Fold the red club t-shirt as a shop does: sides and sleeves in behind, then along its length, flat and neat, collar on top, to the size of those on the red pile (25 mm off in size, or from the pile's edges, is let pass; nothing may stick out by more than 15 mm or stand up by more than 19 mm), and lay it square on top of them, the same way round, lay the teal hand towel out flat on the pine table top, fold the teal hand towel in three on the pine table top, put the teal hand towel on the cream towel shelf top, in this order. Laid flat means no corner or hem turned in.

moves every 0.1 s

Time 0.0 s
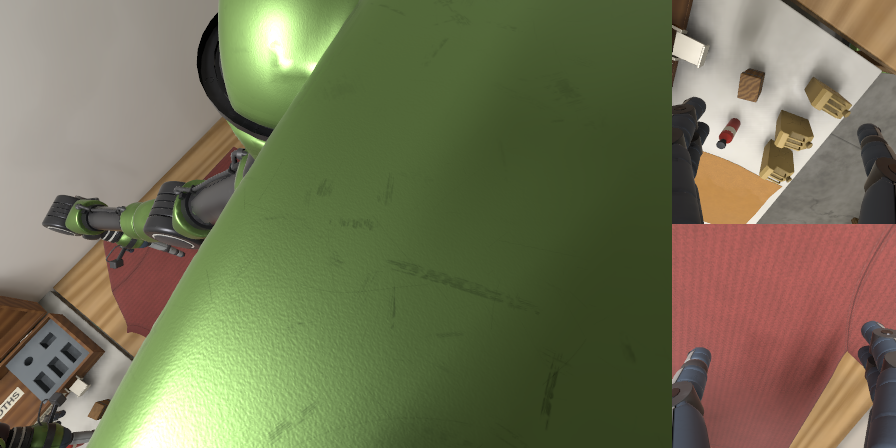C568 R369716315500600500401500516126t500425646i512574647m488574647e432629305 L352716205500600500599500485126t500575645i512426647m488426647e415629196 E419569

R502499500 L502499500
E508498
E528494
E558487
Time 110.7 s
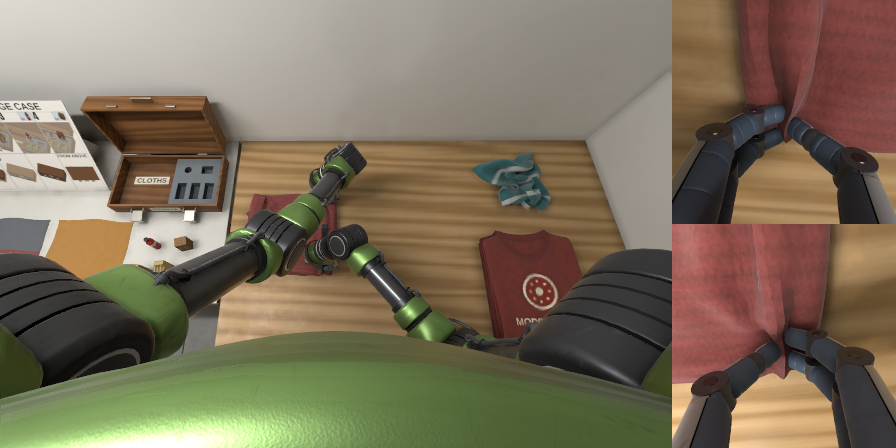C568 R489730311500600500600500497002t500490647i512509647m488508648e560656244 L490730367501600500400501502000t500510646i512493647m488494647e470639297 E500568

R491485499500499504500 L488483499500499497500
R489481498500499504500 L486479500500499496500
R488478498500499504500 L484476500500499495500
R488477498500499505500 L484475499500499494500
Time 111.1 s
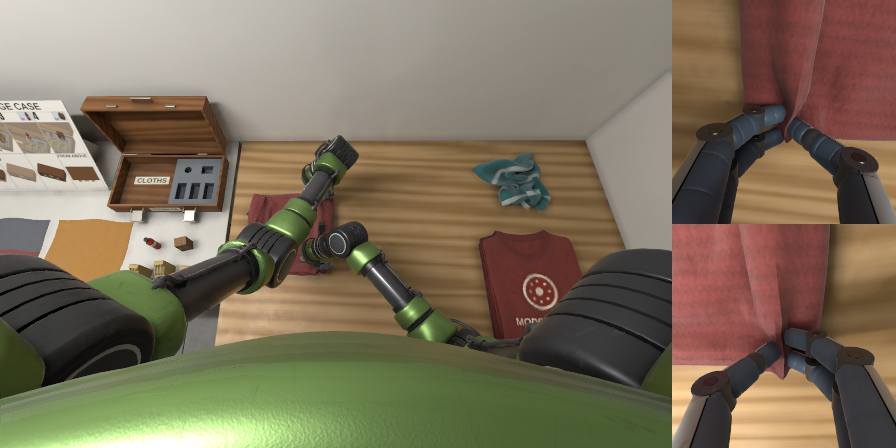C568 R486724311495600500600505498002t500490647i512509647m488508648e560656244 L486723367505600500400505500000t500510646i512493647m488494647e465644292 E500568

R488477499500499505500 L485475499501500493500
R489477498500499505500 L485475499501501492500
R489477499500499505500 L486475499502502491500
R489477499500499505500 L486475499502502490500
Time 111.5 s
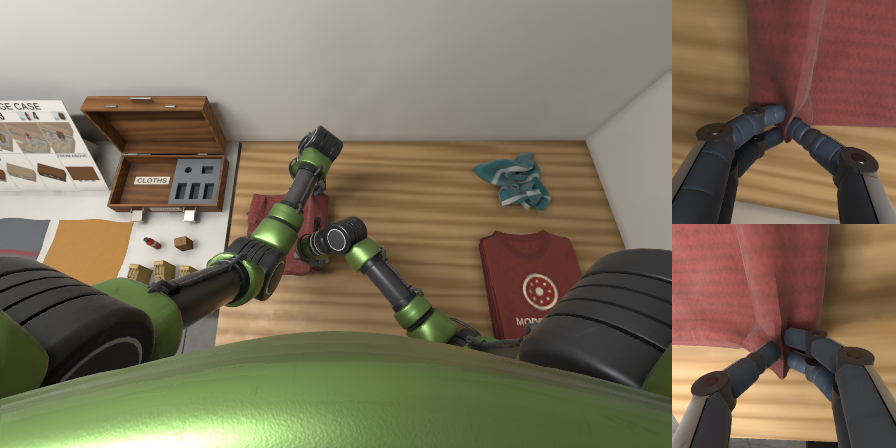C568 R482716310489599500599511499002t500490647i512508647m488508648e560656244 L481715367515599501401515501000t500510646i512493647m488494647e459648286 E500568

R489477499500499505500 L487476499502502489500
R490477498500499504500 L488476499502501490500
R490476499500500504500 L488476499502501490500
R491476499500500504500 L489477499503501490500
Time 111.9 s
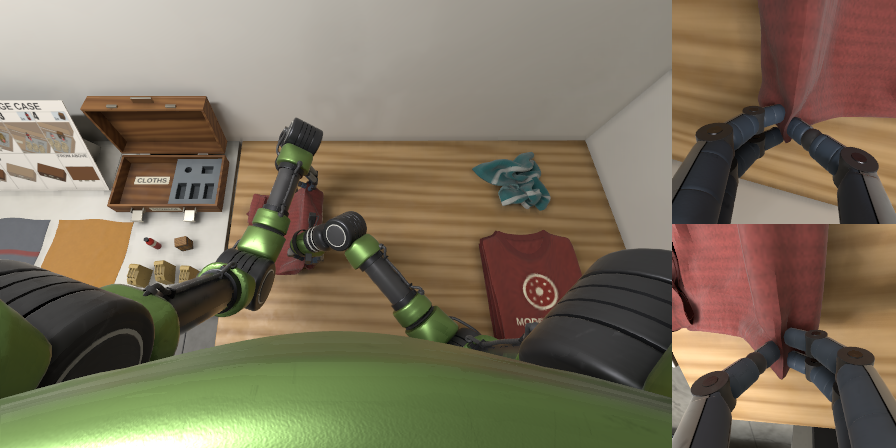C568 R478708310484599500599516500002t500489647i512508647m488508648e560656244 L477706367527596503404527503000t500510645i512493647m488494647e454650282 E500568

R491475499500500504500 L490477499503502490500
R492475499500500504500 L491478499503502491500
R492476499500500504500 L491478499503501491500
R493477499500500504500 L492480499503501491500
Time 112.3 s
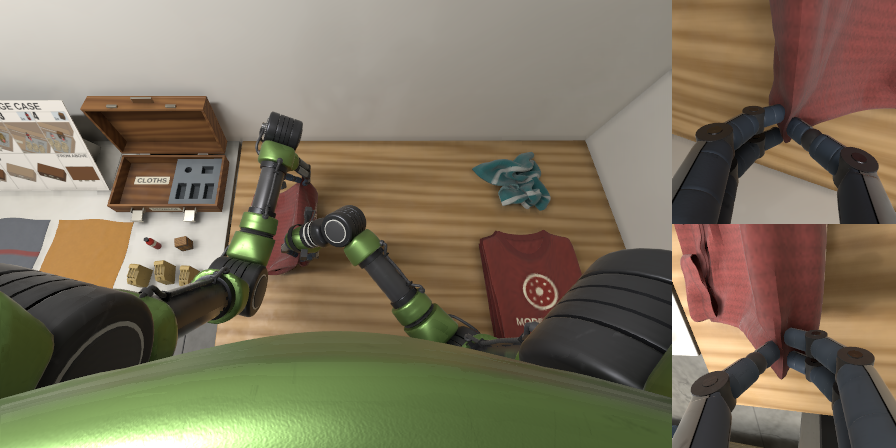C568 R475699310479598500598521500002t500489647i512508647m488508647e560656245 L474698367538592506408538506000t500510645i512493647m488494647e451651279 E500568

R494479499500500503500 L493482498503501492500
R495483499500500502500 L495485498502501494500
R496487499500500502500 L497489499502501495500m500524486
L498494499
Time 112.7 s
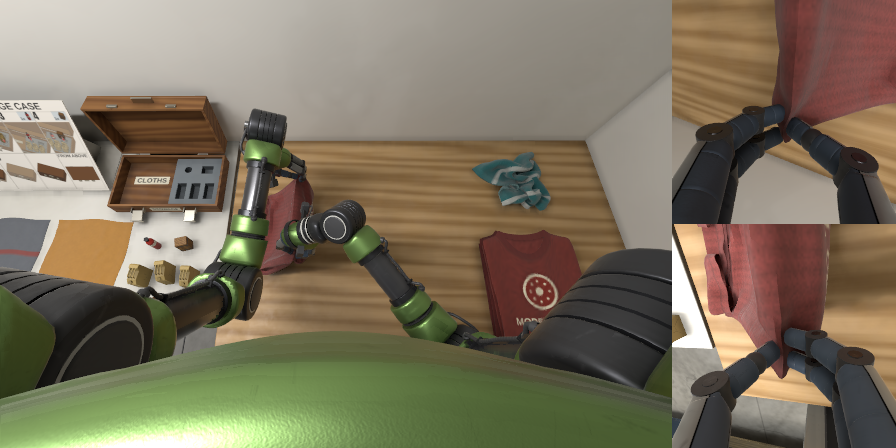C568 R473693310476597500597524500002t500489647i512508647m488508647e559656246 L472693367546589508411545508000t500510645i512493647m488494647e449652277 E500568

L499497500
R500499499
hold
hold
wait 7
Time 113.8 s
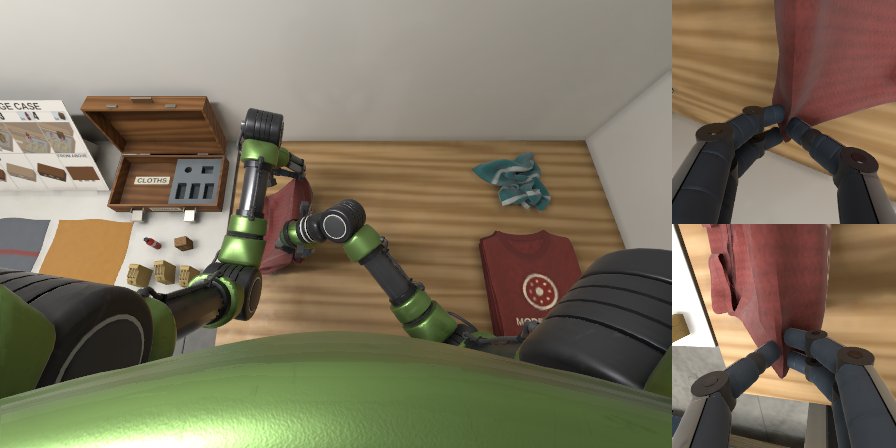C568 R472692310476597499597524500002t500489647i512508647m488508647e559656246 L472692367547588509412546509000t500510645i512493647m488494647e449652277 E500568

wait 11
R501497499 L501497499
R501491499e500492500 L501491499e500491501
R501482499e500483500 L501482499e500482501
R500473499e500475501 L500473499e500475501
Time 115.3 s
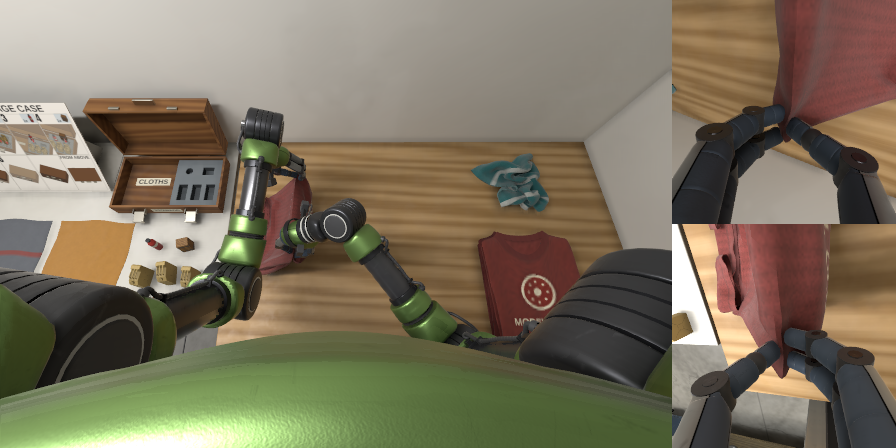C568 R473692310476597499597524500002t500489647i512508647m488508647e559657246 L472692367547588509412546509000t500510645i512493647m488494647e449653277 E500568

R500468499e499474501 L500468498e500473502
R500469499e499474501 L500469498e500474502
R500472499e499475501 L500472499e500474502
R500475499e500475500 L500474499e500474502
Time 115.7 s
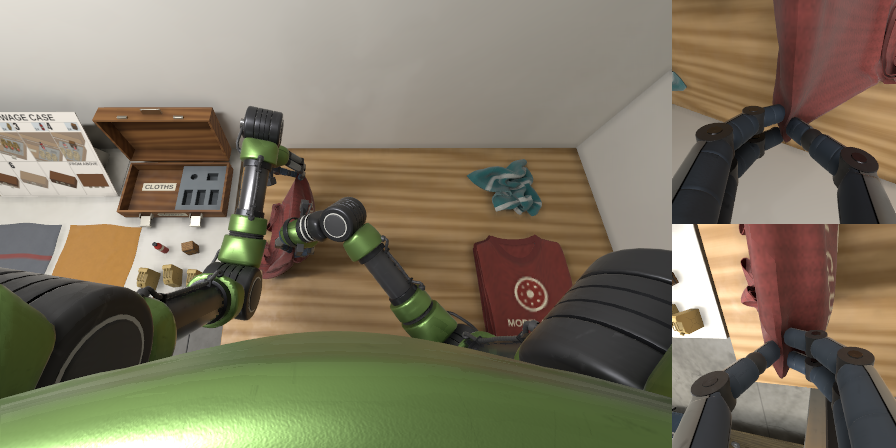C568 R473690310476597499597524500002t500489647i512508647m488508647e559657246 L472691367547588509412546509000t500510645i512493647m488494647e449653277 E500568

R500476499e500475500 L500476500e500474501
R500481499e501475499 L500481499e500475500
hold
hold
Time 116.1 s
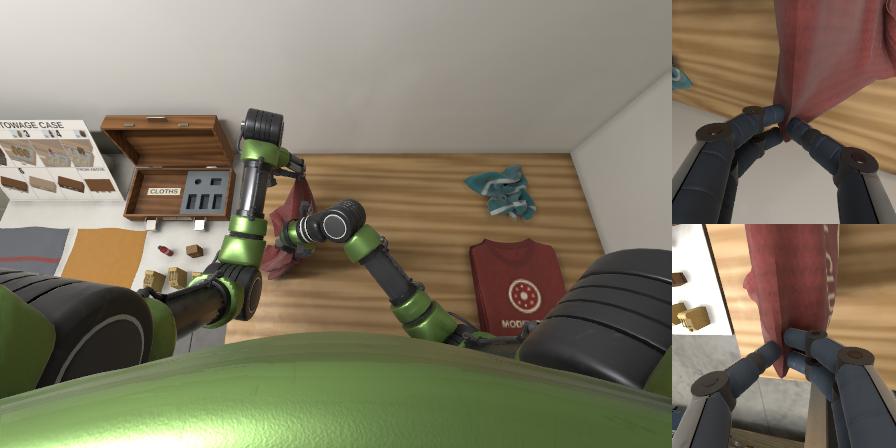C568 R472692310476597500597524500002t500489647i512508647m488508647e559656246 L472693367547588509412546509000t500510645i512493647m488494647e449652277 E500568

hold
hold
hold
hold
hold
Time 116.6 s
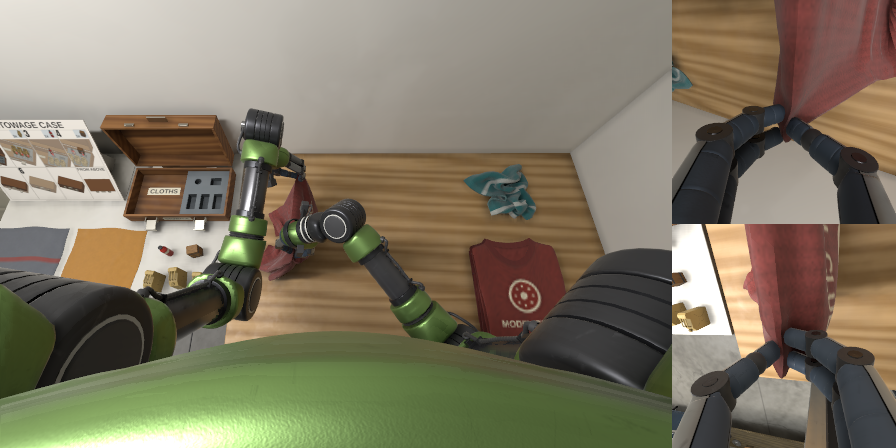C568 R472692310476597500597524500002t500489647i512508647m488508647e559656246 L472692367547588509412546509000t500510645i512493647m488494647e449652277 E500568

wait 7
R501497499501500500500 L501496500500499499500
R501495499 L501494501500499498500
R502492500501499499500 L500491501501499496500
R503490501 L500490501501499495500
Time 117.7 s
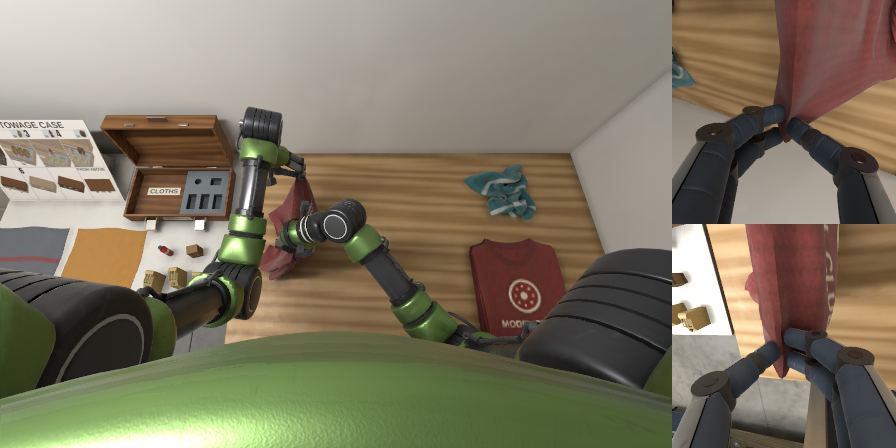C568 R473691310476597500597524500002t500489647i512508647m488508647e559656246 L472691368549587509413548508000t500510645i512493647m488494647e449652277 E500568

R504487503500498498500 L499488502501498493500
R505487503500498497500 L499487503501497493500
R505486503500497495500 L498487503501497492500
R506487503500497495500 L499487503501497492500
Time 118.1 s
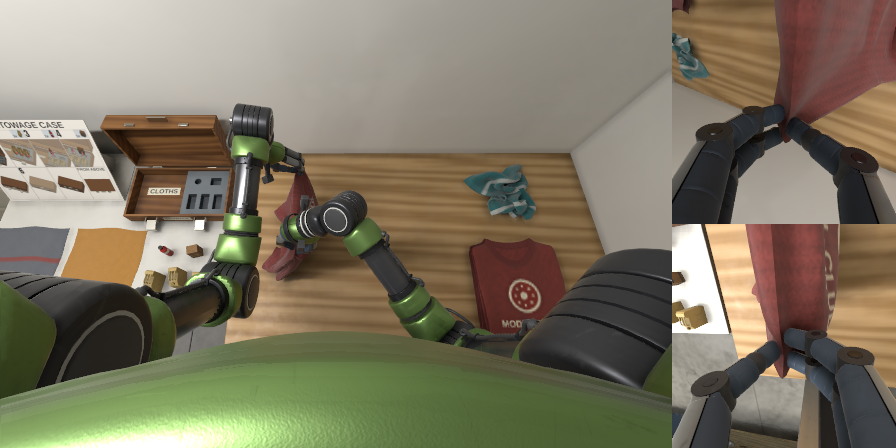C568 R474687312479598500598521503002t500489647i512508647m488508647e557656248 L472687369555582512417555506000t500509645i512493647m488494647e448652277 E500568

R506487504500497494500 L498487503501496492500
R507488504501497494500 L499487503501496493500
R507487505501497493500 L499488504501496493500
R508487505501497493500 L499489504501496493500
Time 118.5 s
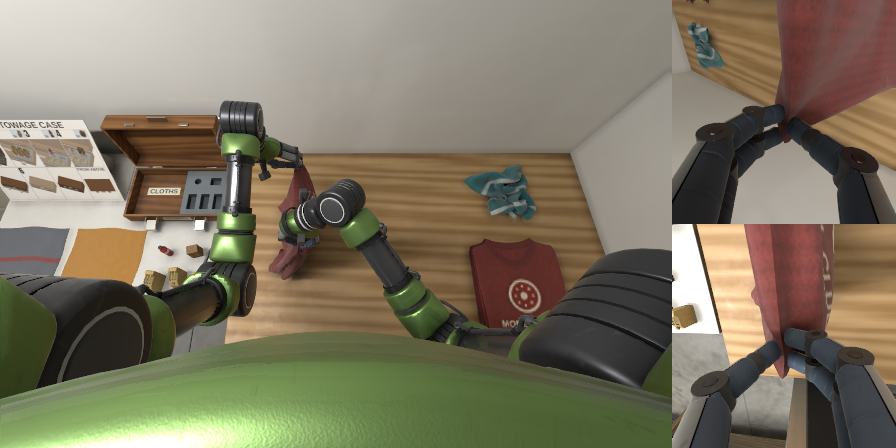C568 R477683314487599500599513507002t500489647i512508647m488508647e554656251 L471683370562577515422562503000t500509645i512493647m488494647e446652278 E500568

R508488506501497492500 L499489504502495493500
R508488506501497492500 L499489504502495493500
R508489506502496492500 L499489504501495493500
R508489506502496492500 L499489505501495494500
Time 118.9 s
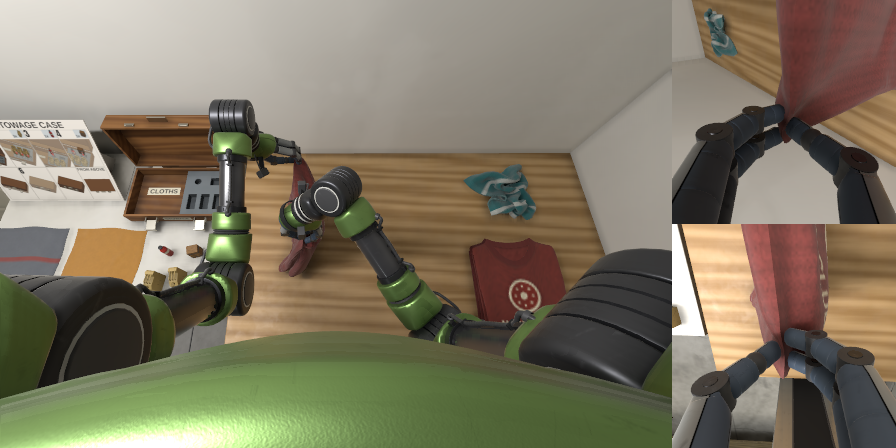C568 R480679316496600501599504511002t500490647i512508647m488508648e551656256 L471679372567571521427569500000t500509645i512493647m488494647e445652278 E500568

R509490506503496491500 L499490505501494494500
R509490507505497490500 L499490505501494494500
R510490507507497488500 L498491505501494493500
R510490508509497487500 L499491506501494493500
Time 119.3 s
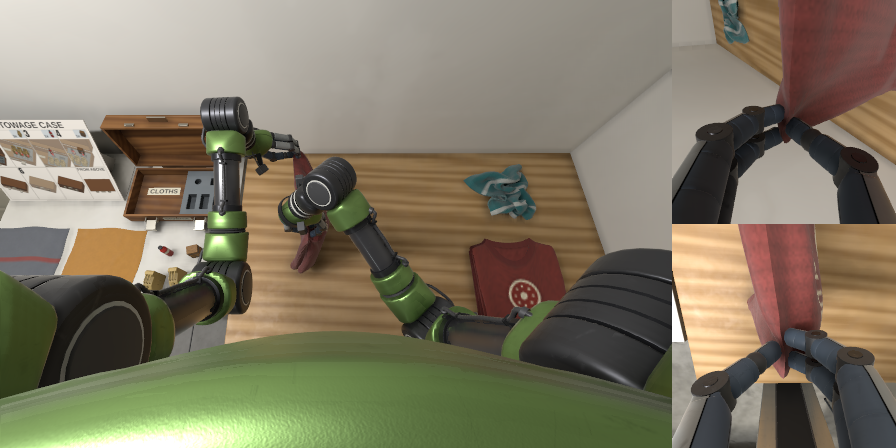C568 R483675319508600506599491515001t500490647i512508647m488508648e547656259 L470676375571566526433574495000t500509645i512493647m488494647e444652278 E500568

R511491509511497486500 L499491506502493494500
R512491509513497486500 L499491507501492494500
R512491510514496486500 L499491506501492494500
R513491510515495486500 L499491507501492494500
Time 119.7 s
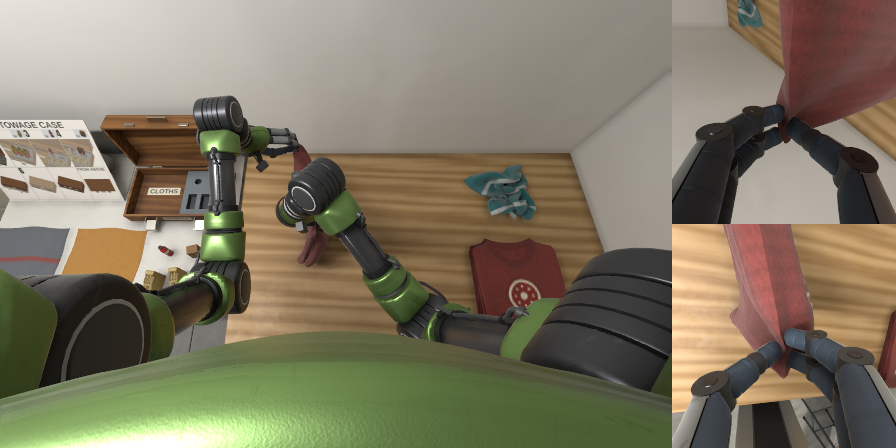C568 R488672323524595521595473516001t500490646i512508647m488508648e545655260 L470673378573560534439579491000t500509645i512493647m488494647e444652278 E500568

R513492511516494486500 L499492507502492495500
R514493512516493486500 L499492507502492495500
R515493512515492486500 L499492507502491495500
R515493513514491487500 L500492506501491495500
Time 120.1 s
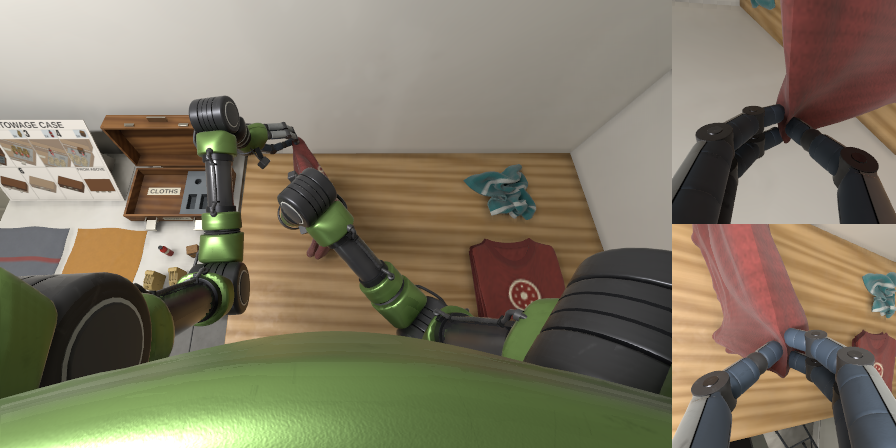C568 R492670328536584541587454517001t500490646i512508647m488508648e545655258 L469670381573555542446583486000t500509645i512493647m488494647e443652277 E500568

R515493513512490487500 L500492506501491495500
R516494514511490488500 L500493506501491495500
R516494515509490488500 L499493506502490496500
R516493516508490488500 L499493506502490496500
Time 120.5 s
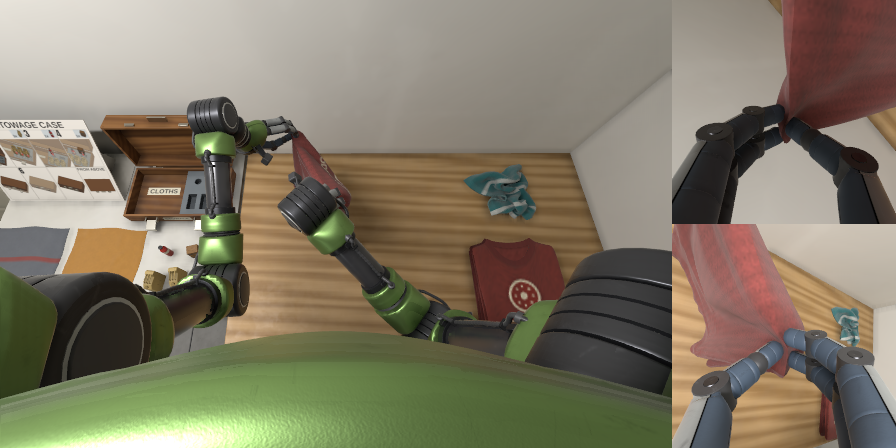C568 R498667334542571556577439519000t500493645i512506646m488508647e547656257 L469668384570550551452586482000t500509645i512493647m488494647e443652276 E500568

R516493516506490487500 L500492505502490496500
R517493517506490486500 L500492505501490496500
R517494518505490485500 L500492505501489496500
R518493519506490485500 L500493505501489496500
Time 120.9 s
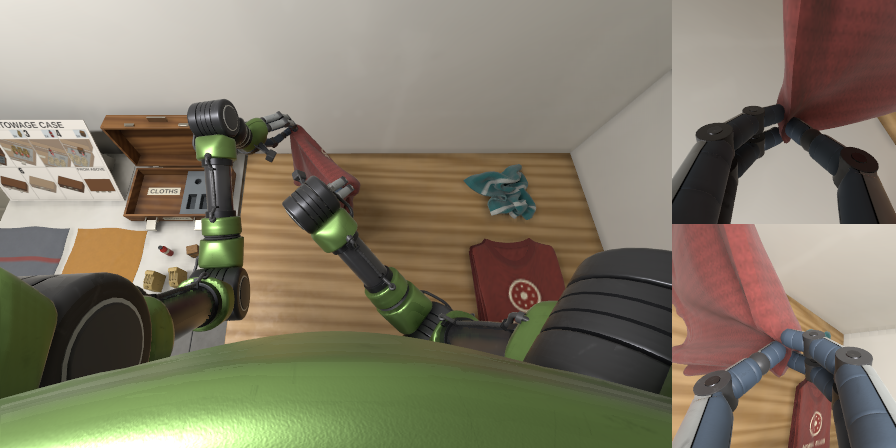C568 R503665340545561566565428523000t500493645i512506646m488508647e548656256 L469665386566546559458588478000t500509645i512493647m488494647e444653275 E500568

R518494520505490485500 L500493504501488496500
R518494520505490486500 L501492504501488496500
R518494521505491486500 L501493503501488496500
R517494521505491487500 L501493503501488496500
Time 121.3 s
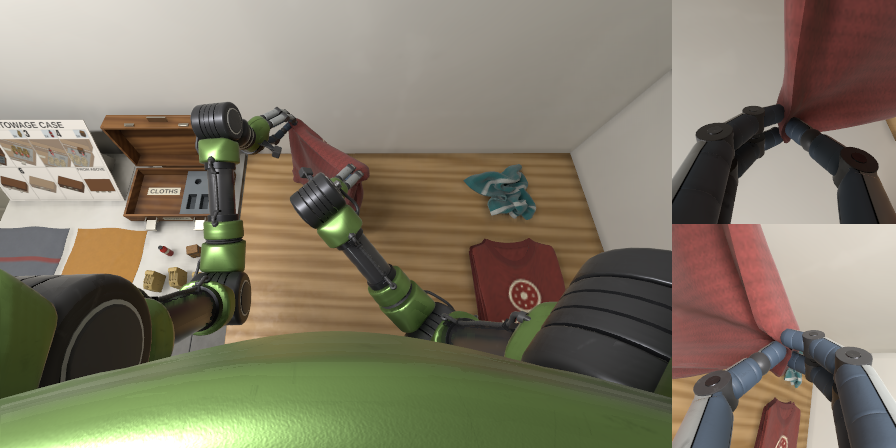C568 R510663349546547576546415525000t500493645i512506646m488508647e549656256 L468663388558542570467590473000t500509645i512493647m488494647e444653273 E500568

R517494522505490488500 L501494503502488497500
R517495522504490490500 L502494503502488497500
R517495521503490491500 L503495502502488497500
R516495521502490493500 L503495501501488497500
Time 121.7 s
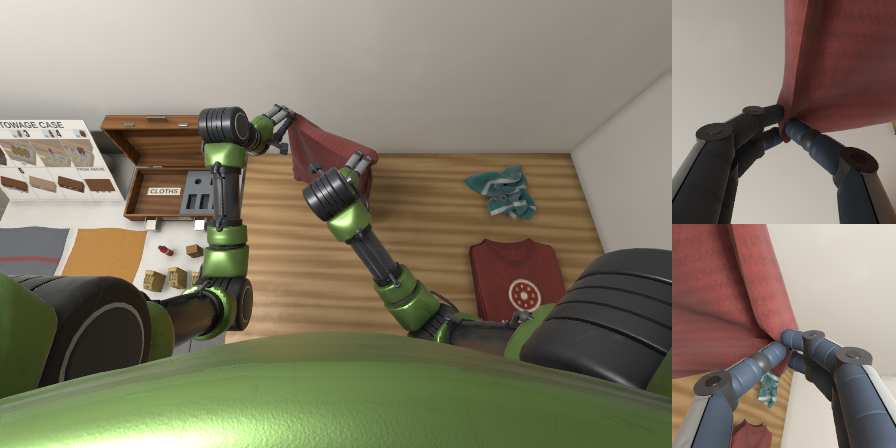C568 R515661357542537583532409525000t500493645i512506646m488508647e551656255 L468661390549539578475592470000t500509645i512493647m488494647e445654270 E500568

R516496521502490494500 L503496501501489498500
R515496521501490495500 L503496501501489498500
R515496521501490496500 L503496501502489498500
R514496521500490496500 L504496500502488498500
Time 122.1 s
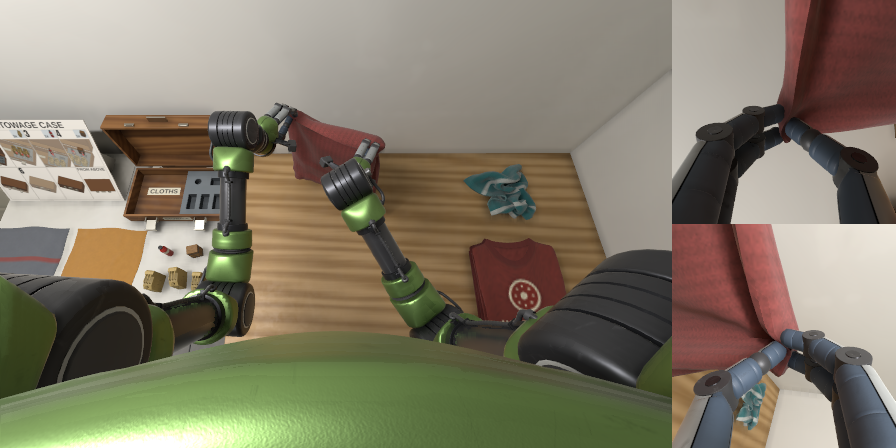C568 R520659366533534588522406527000t500493645i512506646m488508647e551656255 L469660391538537585481593468000t500509645i512493647m488494647e446654269 E500568

R514496522501490496500 L505496499502488498500
R514497522501490496500 L505496499501489498500
R514497521501490497500 L505497499501489498500
R513497521500490497500 L506497499502489498500
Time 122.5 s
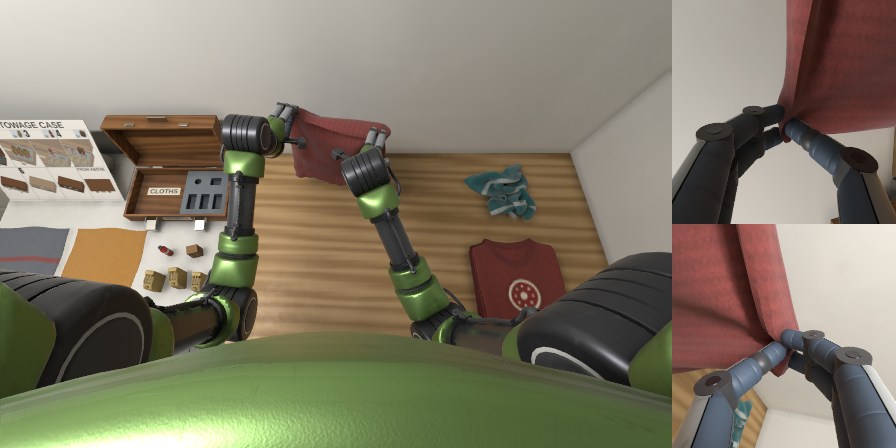C568 R525659374524532592515405529000t500493645i512506646m488508647e552656257 L470659391527534590488594468000t500509645i512493647m488494647e447655267 E500568

R512496521500490497500 L507497499502488499500
R512496522500489497500 L507497499502488499500
R511497522501489497500 L507497498501488499500
R511498521501489497500 L507498498501489499500
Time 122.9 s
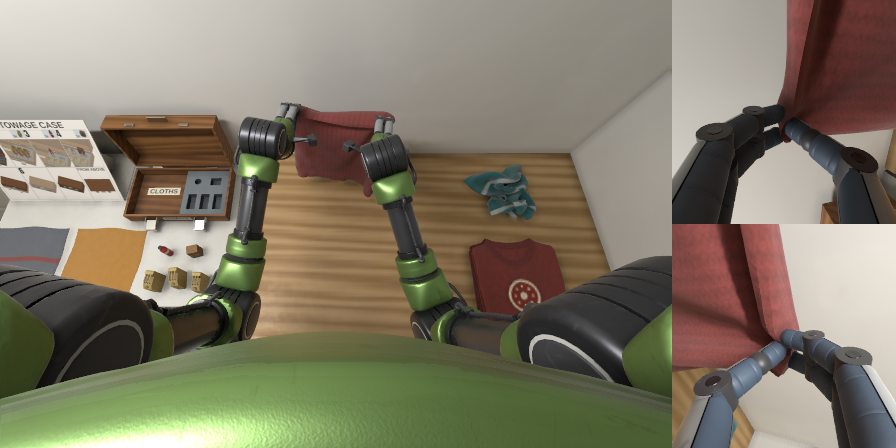C568 R529658382512531594507405530000t500493645i512506646m488507647e551656260 L472658391514532594494595468000t500509645i512493647m488494647e448655266 E500568

R510498520500490497500 L507498498501490499500
R509498518500491498500 L507498498501491499500
R507499514500493498500 L505499498501492499500
R505499510500495499500 L504499498501494499500
